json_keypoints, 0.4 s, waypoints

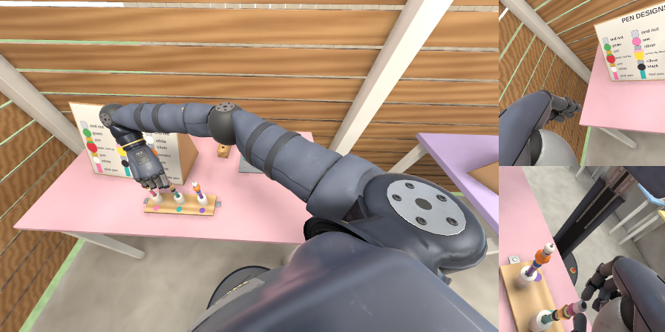R 514 21 160, 0 0 -100, -100 -2 0, 8, tips 17 31 106, 18 64 108, 6 44 74, -10 41 66, -21 39 60. L 445 354 441, 0 0 -100, -100 0 0, 96, tips 15 12 123, 21 -106 124, 4 -106 125, -13 -107 122, -28 -104 102. Base. Head -34 52. Camera 113 -42 622, 51 -35 -79, -56 -83 0
{"right": {"points": [514.2, 20.8, 280.0, 527.7, 21.0, 160.0, 500.0, 20.3, 160.1], "thumb": [17.3, 31.0, 106.3], "index": [17.6, 63.6, 108.2], "middle": [6.5, 43.8, 73.9], "ring": [-9.5, 40.6, 65.8], "little": [-21.3, 38.9, 59.6]}, "left": {"points": [444.7, 354.3, 561.4, 386.6, 354.0, 441.5, 502.6, 354.1, 441.3], "thumb": [15.1, 12.0, 123.1], "index": [21.1, -105.7, 124.2], "middle": [4.0, -106.2, 125.3], "ring": [-12.5, -106.9, 121.5], "little": [-28.1, -104.4, 102.2]}, "base": [0.0, 0.0, 0.000], "head": [-0.595, 0.904]}

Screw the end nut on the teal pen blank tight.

{"right": {"points": [513.3, 20.6, 280.0, 523.9, 19.0, 160.0, 501.9, 21.6, 160.0], "thumb": [17.2, 32.7, 106.3], "index": [18.2, 58.8, 106.7], "middle": [6.5, 44.0, 73.6], "little": [-21.2, 38.9, 59.8]}, "left": {"points": [445.0, 354.3, 561.4, 386.9, 354.1, 441.5, 502.9, 354.1, 441.4]}, "base": [-0.1, 0.0, 0.000]}
